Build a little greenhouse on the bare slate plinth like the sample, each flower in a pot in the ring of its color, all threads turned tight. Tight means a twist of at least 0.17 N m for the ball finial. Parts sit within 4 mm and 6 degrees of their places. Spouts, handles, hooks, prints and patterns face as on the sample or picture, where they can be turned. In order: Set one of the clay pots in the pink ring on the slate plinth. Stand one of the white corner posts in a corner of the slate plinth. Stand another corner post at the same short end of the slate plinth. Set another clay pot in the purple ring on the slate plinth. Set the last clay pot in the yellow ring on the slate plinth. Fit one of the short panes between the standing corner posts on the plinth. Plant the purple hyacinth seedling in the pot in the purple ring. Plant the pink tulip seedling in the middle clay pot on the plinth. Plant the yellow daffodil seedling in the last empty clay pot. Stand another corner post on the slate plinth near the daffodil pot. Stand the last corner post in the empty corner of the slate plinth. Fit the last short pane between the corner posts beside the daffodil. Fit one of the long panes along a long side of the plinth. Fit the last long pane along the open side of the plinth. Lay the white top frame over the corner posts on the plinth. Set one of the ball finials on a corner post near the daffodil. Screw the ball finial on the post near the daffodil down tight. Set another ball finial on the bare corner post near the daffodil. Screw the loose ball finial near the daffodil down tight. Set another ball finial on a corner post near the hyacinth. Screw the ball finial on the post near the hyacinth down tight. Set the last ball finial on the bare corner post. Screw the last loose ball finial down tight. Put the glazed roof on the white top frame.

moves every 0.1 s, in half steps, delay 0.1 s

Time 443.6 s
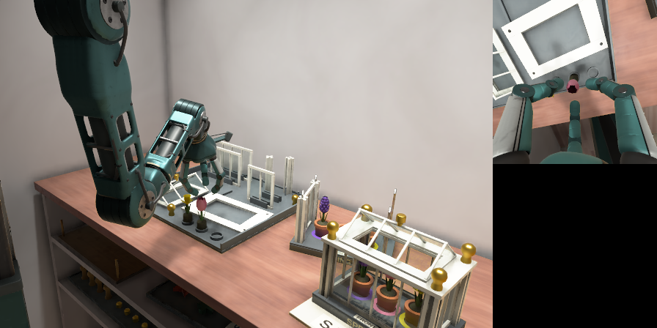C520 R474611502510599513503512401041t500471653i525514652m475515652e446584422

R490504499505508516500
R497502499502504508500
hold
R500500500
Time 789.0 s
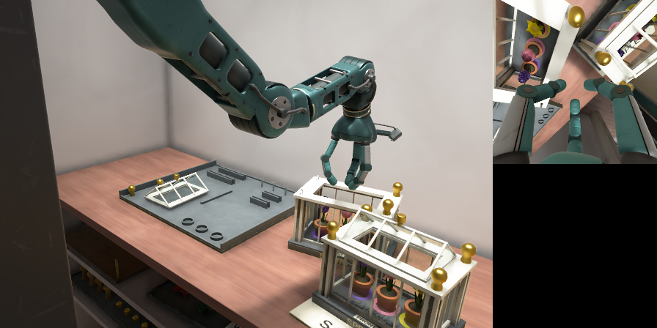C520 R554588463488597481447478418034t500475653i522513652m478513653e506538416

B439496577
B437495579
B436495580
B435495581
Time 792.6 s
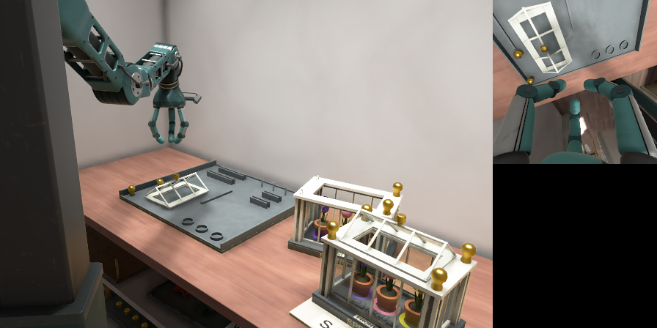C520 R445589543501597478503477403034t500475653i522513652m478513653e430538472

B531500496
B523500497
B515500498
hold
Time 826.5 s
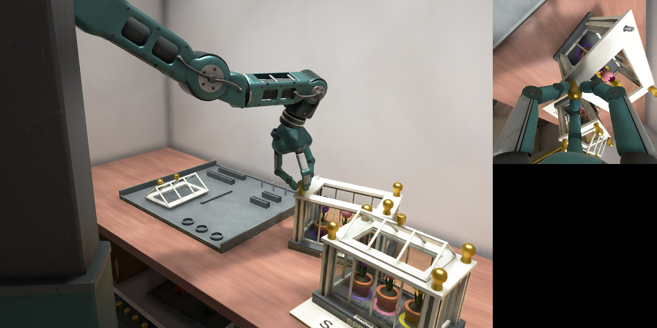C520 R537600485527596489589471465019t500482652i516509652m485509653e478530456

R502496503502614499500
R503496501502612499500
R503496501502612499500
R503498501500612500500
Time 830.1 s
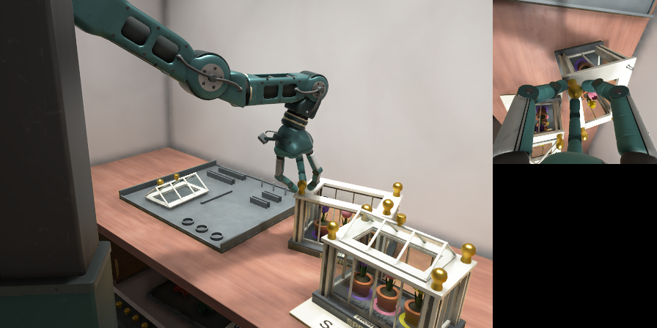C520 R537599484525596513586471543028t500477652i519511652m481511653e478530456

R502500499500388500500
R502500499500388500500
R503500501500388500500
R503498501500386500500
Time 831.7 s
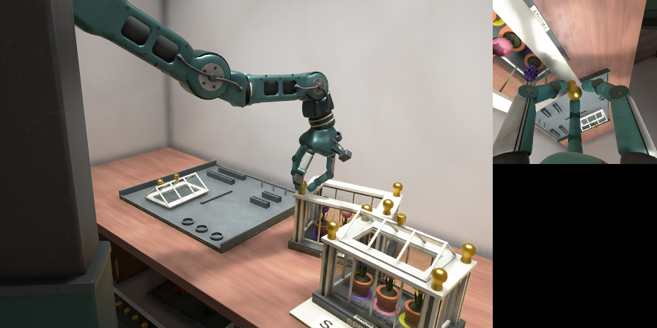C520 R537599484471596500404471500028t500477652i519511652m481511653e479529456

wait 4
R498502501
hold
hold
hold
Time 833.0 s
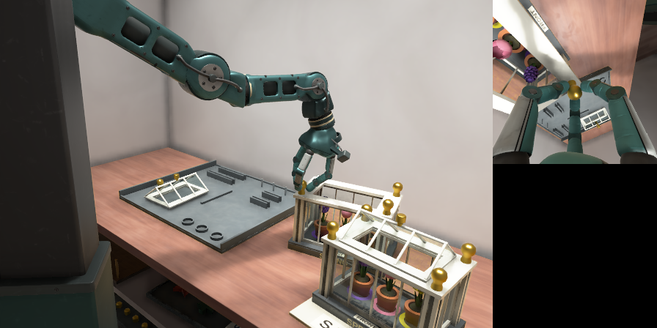C520 R537599485471596502405471505022t500480653i517510653m484510653e478530456

R501500497500542500500t500505498i495497498m507496497
R501498497500552500500t500508497i493496496m510494495
R499498498500564500500
R498498497498584501500i493496496
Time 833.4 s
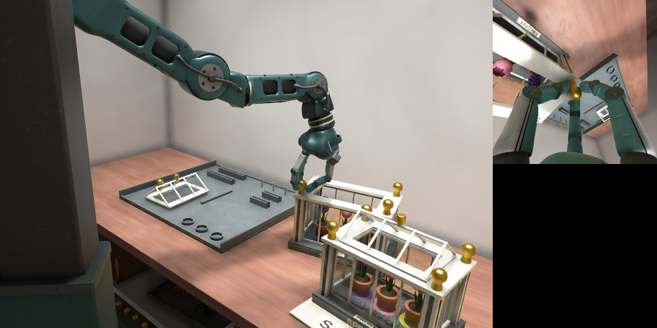C520 R537600485473596511411470535020t500481652i515509653m484509653e478530455

R498498497500602500500m510494495
R498498497500610500500t500507497i493496496
R496498498500612500500t500508497i491495496m511493494
R496498498498612501500i490494495m512492493
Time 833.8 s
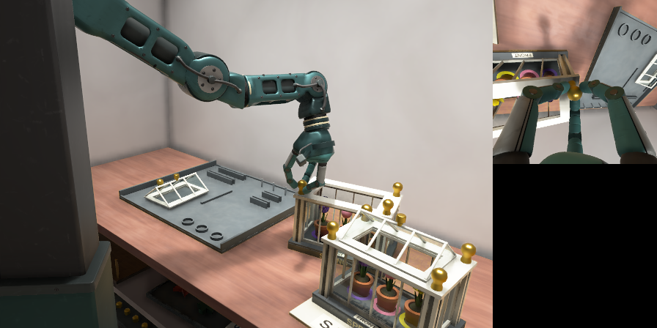C520 R537600485487596527457470585019t500482652i515509652m484509653e478530455

R496498498498610501500t500508496m513492493
R496498498500612500500
R497496499500612500500m512492493
R497496499501612502500
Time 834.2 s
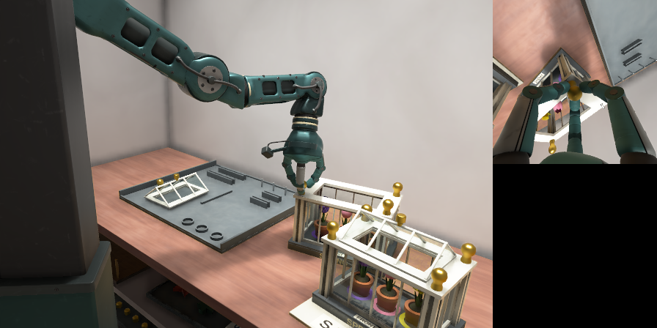C520 R537600485510596527532471590018t500482652i515509652m485509653e478531456

R497496499501612502500
R498496501503614501500
R498496501502614499500
R498496501502612499500
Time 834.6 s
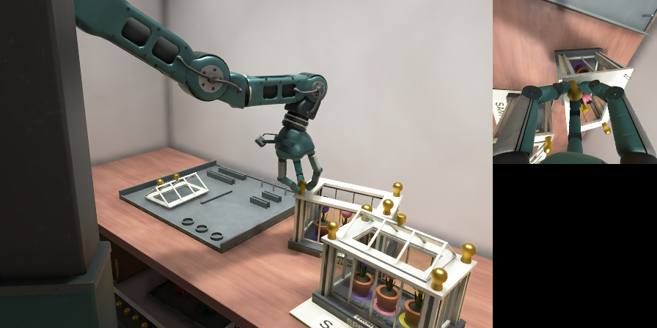C520 R537600485527596512587471539018t500482652i515509652m485509653e478530456

R499496503501612502500
R499496503503612501500
R501496502502612499500
R501496502502612499500
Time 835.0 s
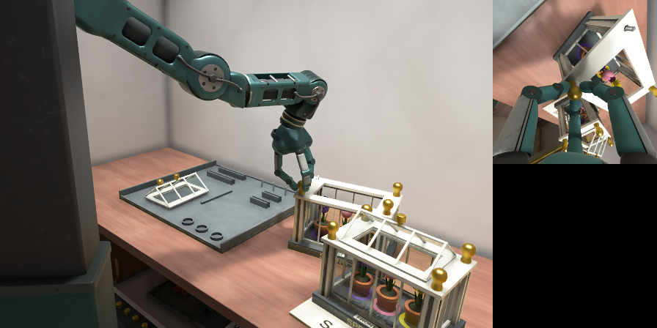C520 R537600485527596489589471465018t500482652i515509652m485509653e478530456

R501496502502614499500
R503496501502614499500m511492494
R503496501502612499500
R503496501502612499500m511492494
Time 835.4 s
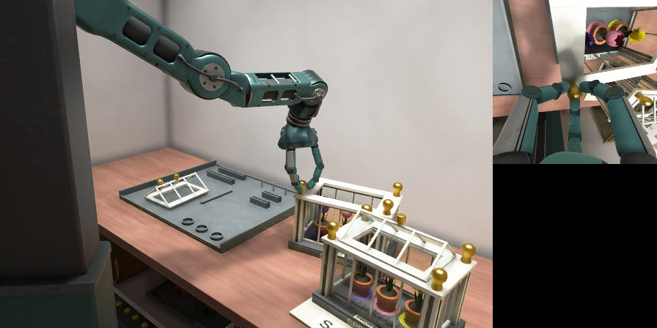C520 R537600485510595472535470411018t500481652i515509652m485508652e478529456

R504496500501612497500m510492494
R504496500501612497500m510492495
R503496498501610497500m510492494
R503496498501596497500m510492494
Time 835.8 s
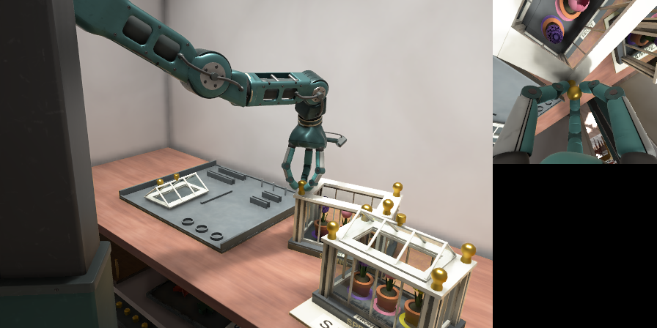C520 R537600485487595473461470413018t500481652i515508652m485508653e479529456

R503498498501574497500m510492494
R502496499501540497500m510492494
R502496499501514497500t500508497i492495496m508493495
Rm508493495
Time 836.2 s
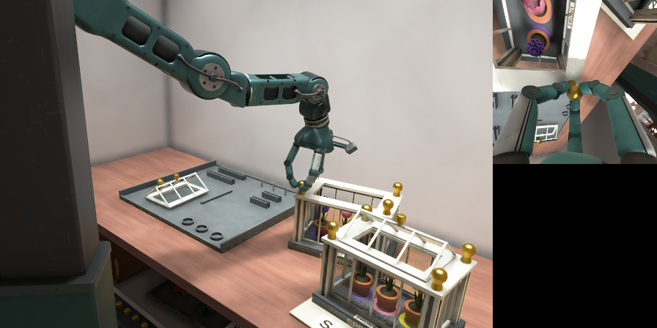C520 R537600485477596481427470438018t500481652i515508652m485508653e479529456

Rt500507498i494495497m507493496
R500496500499500498500i494496497m507493496
Ri494496497m507493496
R500498500500496500500t500503499i497498499m504496498
R500498500500490500500t500500499i499500500m501500500
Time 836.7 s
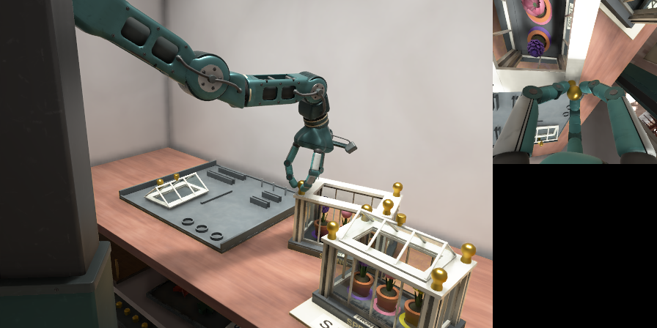C520 R537600485478596481427471438019t500481653i515509652m485509653e478530456

R500498500500480500500t500499500i501500500m499500500
R500498500500468500500t500498499i501501499m499501499
R498498501500454500500i502501499m498501499
R498500501500444500500t500497500i502501500
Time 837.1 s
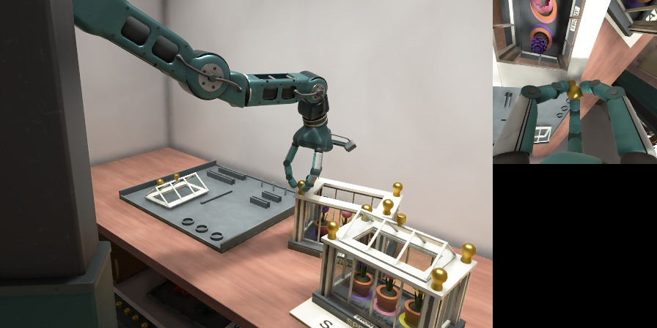C520 R537600485481596478436471429023t500479653i516509653m483510653e478530456

R497500502500428500500i502501500m498501500
R497498502498406501500t500499500i502501500m498501500
R494500501498392501500i502501500
R496500500500388500500
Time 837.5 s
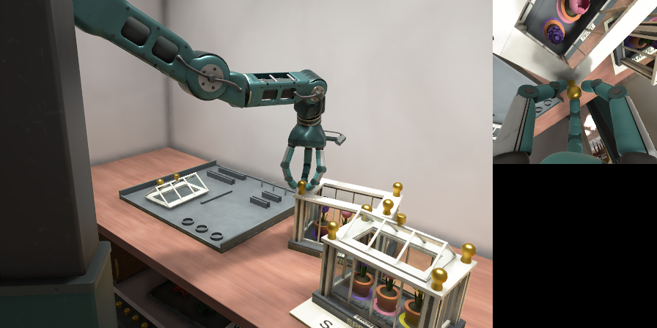C520 R537600485494595471481470407027t500477652i518510652m481511653e478530456

R495500499501388502500
R496498498500386500500
R498498497500386500500
R498500497498388501500
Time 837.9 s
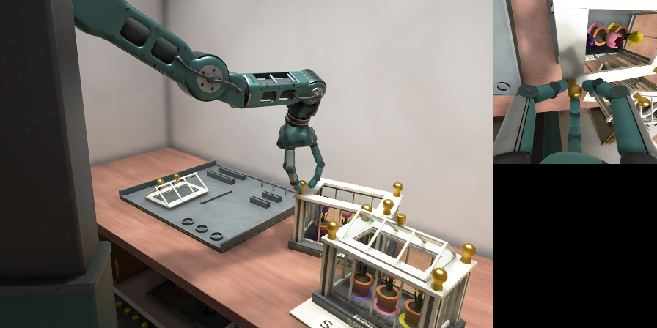C520 R537599485518595476554470422029t500477652i519511652m480511653e478531456

R498500497498388501500
R498500497498388501500
R500500496498388501500
R501500497498388501500
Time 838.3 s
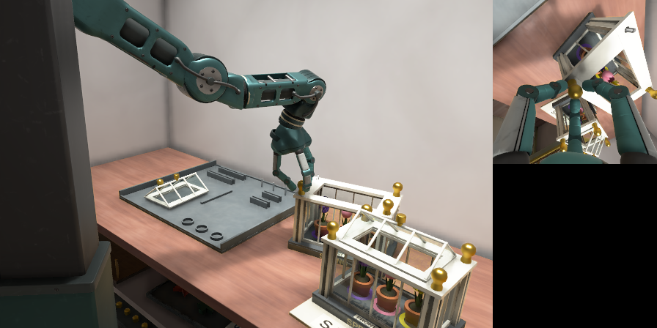C520 R537600484530595495594470486029t500477652i519511652m480511653e477531455

R501500497500388500500
R502498499500386500500
R502500499498386501500
R502500499498388501500
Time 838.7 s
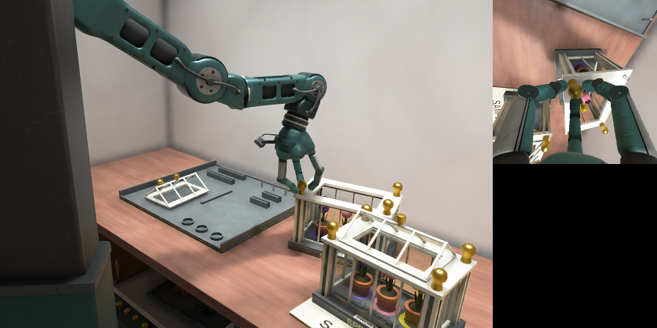C520 R537600484524595518575470559029t500477652i520511652m480511653e477531455

R502500499498388501500
R504498500497386499500
R503498501499386498500
R503500501500386500500
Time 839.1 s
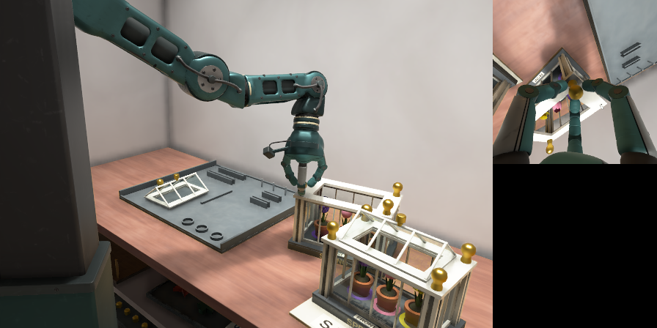C520 R537600484503596529509471595029t500477652i520511652m480511653e478530456

R501502502498388501500
R504498502499388498500
R502500503499388498500
R502500503499388498500
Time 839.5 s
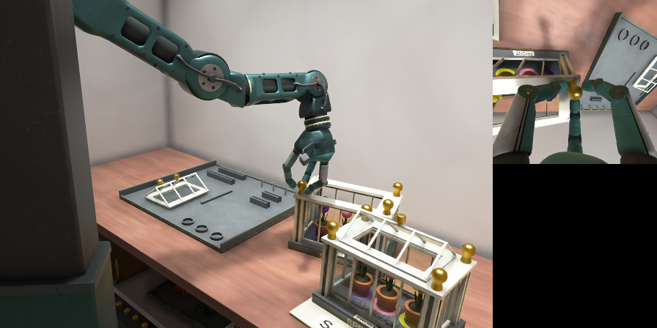C520 R537599484481596522436471571029t500477652i520511652m480511653e478530456

R500500504500398500500
R501500502500416500500
R500500500500444500500
R500500500499474498500
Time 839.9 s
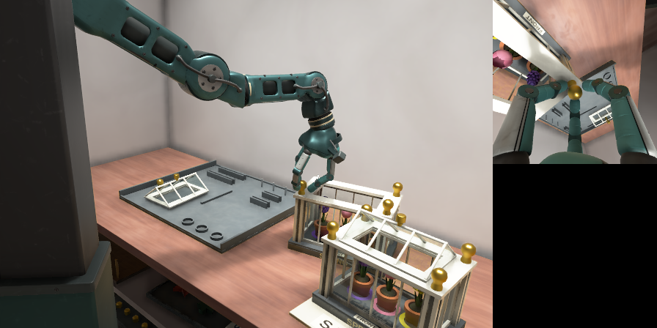C520 R537600485472596503405471511029t500477652i520511652m480511653e478530456

hold
hold
hold
R500500500501502502500t500504500i496497500m505497500
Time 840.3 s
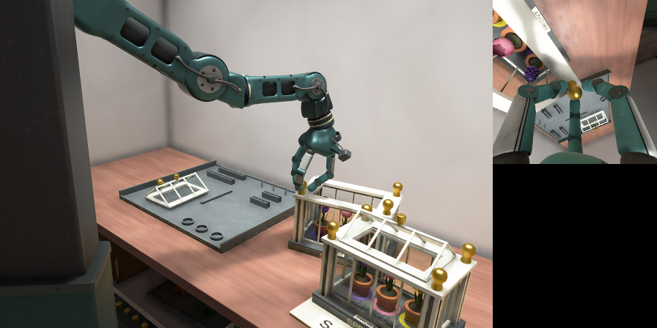C520 R537600485472596499404472500029t500477652i520511652m480511653e478530456

R500498500501506502500
R500498500500510500500t500504500i496497500m505497500
R499500498499516498500t500504500i495497500m501500499
R499500498500528500500t500503499i495497498m506496497
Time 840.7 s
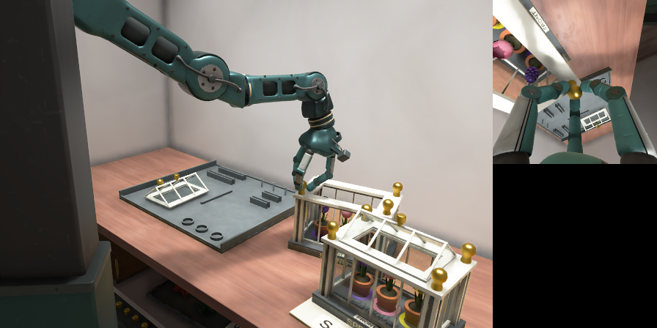C520 R537599485472596501404472505022t500481652i517510653m483510654e478530456

R499500498500542500500t500510495i486492492m516491491
R499500498500556500500t500514493i482489488m521488488
R498500497500568500500
R497498495499588503500
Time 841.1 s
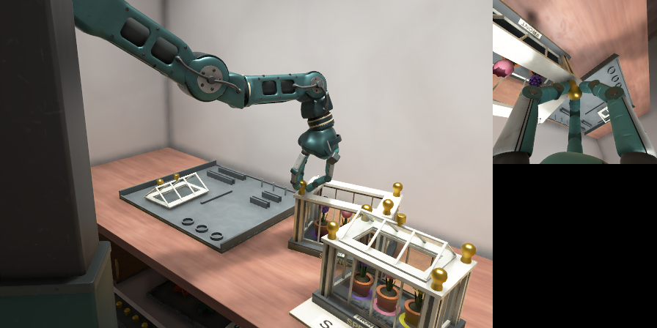C520 R537600484474596510411472536019t500482652i515508652m484509653e478531456

R497498495499606503500i483490490m519489489
R495498496498614501500
R495498496498618501500t500515493i481489488m522487487
R493498497501618502500t500516491i478488486m524486485
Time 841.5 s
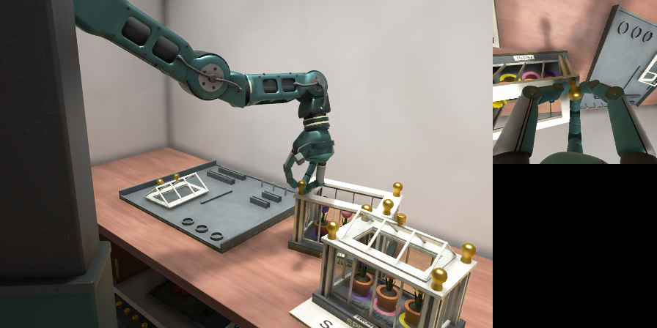C520 R537600484488596526461472587019t500482652i515508652m484509653e478530456

R495498499501618502500t500518490i476486484m526485483
R495498499499612503500
R493498500499606503500
R495498499498596501500
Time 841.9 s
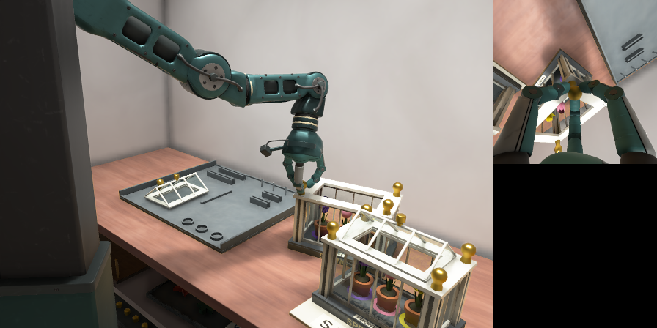C520 R537600485510596527538472588018t500483651i515508652m484509652e479529456

R496498500500588500500
R496498500501582502500
R496498500501582502500
R496498500501582502500
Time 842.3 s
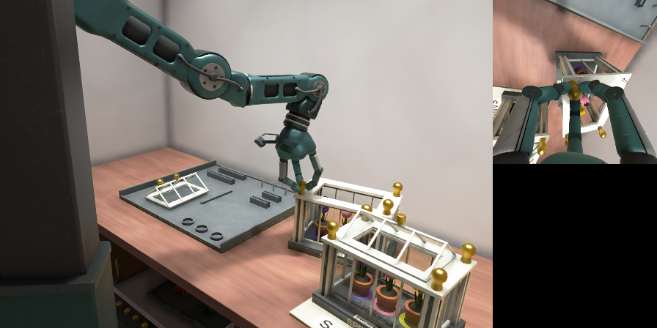C520 R536600485523596515583472549018t500483651i515508652m484509652e479529456

R497498502501582502500
R497498502502582499500
R497498502502580499500
R497498502502580499500
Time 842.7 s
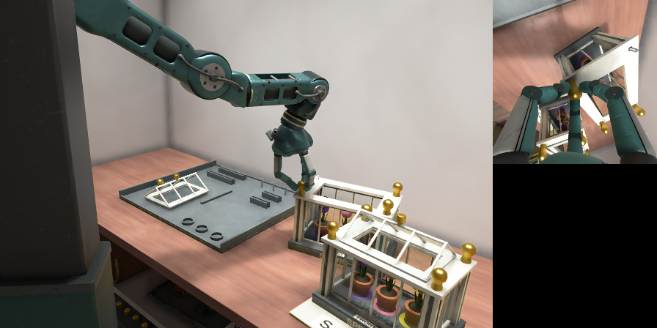C520 R536600485528596499596472494018t500483651i515508652m485509652e479529456

R497498502501582502500
R499498503501584502500
R499498503502582499500
R499498503502582499500
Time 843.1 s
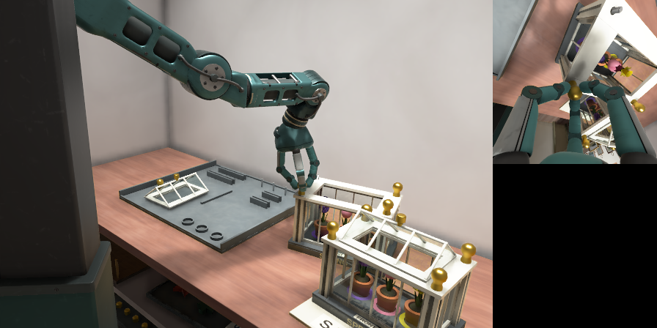C520 R537600485522596484577473442018t500483651i515508652m485509652e479529455

R499498503502582499500
R501498502500584500500
R501498502499584498500
R501498502499582498500
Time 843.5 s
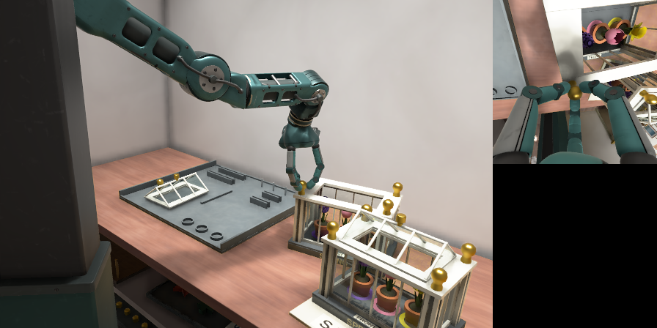C520 R537600485509596474532473409018t500483651i515508652m485509652e478530455

R501498502501584497500
R500498500502584499500
R502498499502582499500
R502498499499582498500
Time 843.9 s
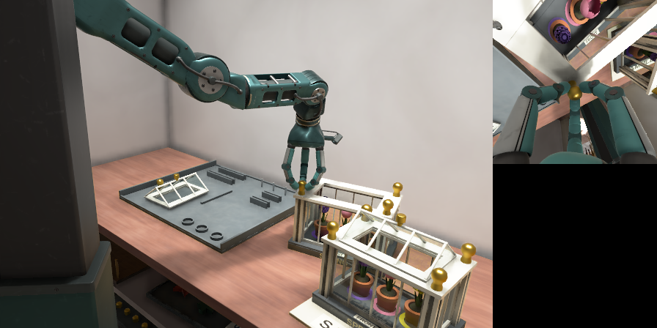C520 R537600485493596474477473407018t500482651i515508652m485509652e478531455

R503498501499582498500
R503496501499570498500i475487483m524486484
R503494501501554497500
R505494501500532496500m521487486
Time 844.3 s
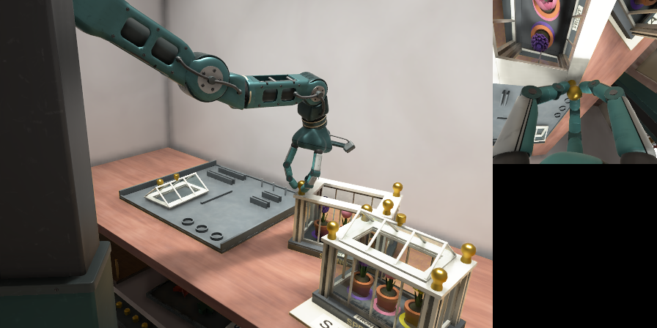C520 R536600485479596480434471431016t500482652i514508652m487507652e478531455

hold
R507492503
R507492503501502497500
Rt500515493i482489489m515491491
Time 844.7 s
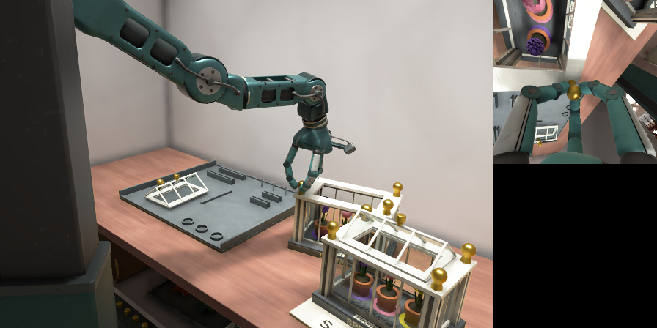C520 R536601485478596482428471437016t500481652i514508652m488507652e477531455

R507492503501496497500t500505498i493496497m505497497
R507492503501488497500t500499500i501500500m499500500
R507492503499474498500t500499500
R507492503498462497500t500499499i501501499m499501499
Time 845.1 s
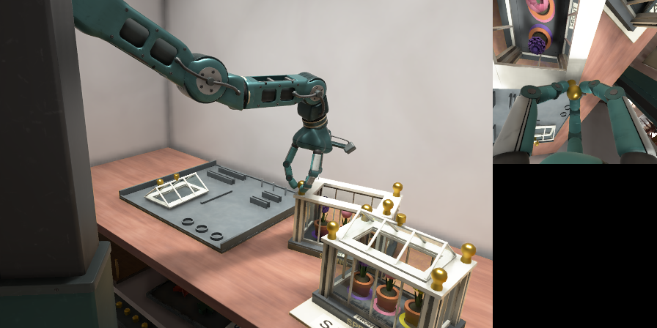C520 R536600485479596481431472433020t500479652i516509653m486508652e477531455

R505494504499448498500t500498499i501501499m499501499
R502496503499436498500
R501498502500416500500t500499500
R498498501500404500500t500502500m502499499
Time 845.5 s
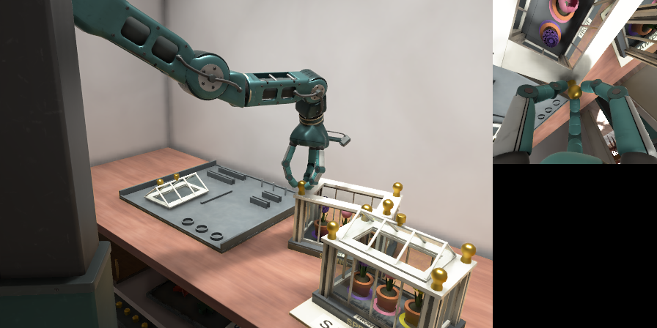C520 R537599485490596473463471411025t500477651i517510652m483510652e478530456

R500498500500410500500m503498499
R500500500500428500500
R500500500500458500500
Rm505497498
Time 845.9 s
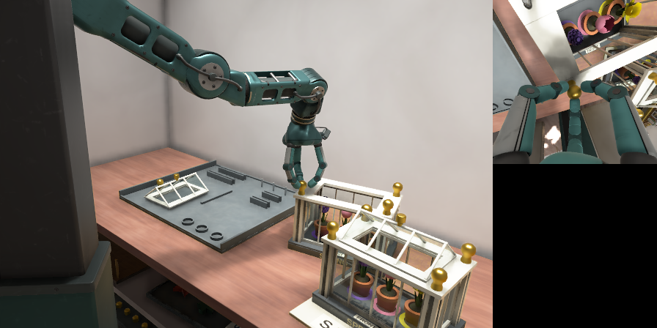C520 R537599485506596472519471406024t500480651i517510652m482510652e479529456

hold
Rm506497498
Rt500500501i499500501m502499499
R503502498500504500500t500502501i497498501m501500500
R503502498500508500500t500503501m499500500
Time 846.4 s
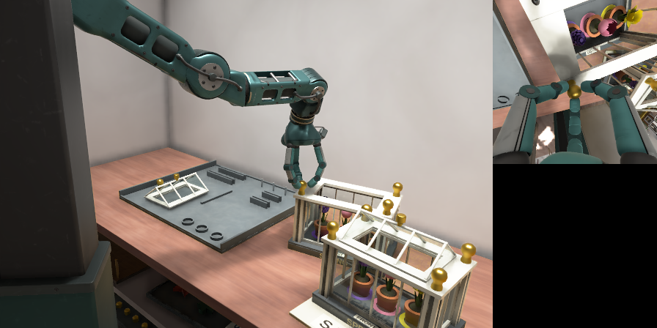C520 R537599485507596472522471407024t500480652i517510652m482510652e478529456

R502500499500512500500t500504500i496498500
R502500499500516500500t500499500i495497500
R502502499500528500500i495497500
R502502496500540500500t500509496i491495495m511494495
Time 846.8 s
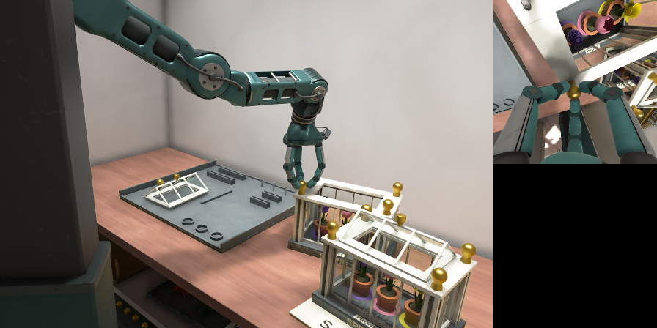C520 R538599485504596472512472405022t500480653i514508653m481511653e479529456

R501502497500550500500t500517492i482490487m520488489
R502500499500556500500t500518492i481489486m521488488
R502500499500564500500t500518491i481489486m521488487
R502500499500568500500t500520490i480489486m524486485
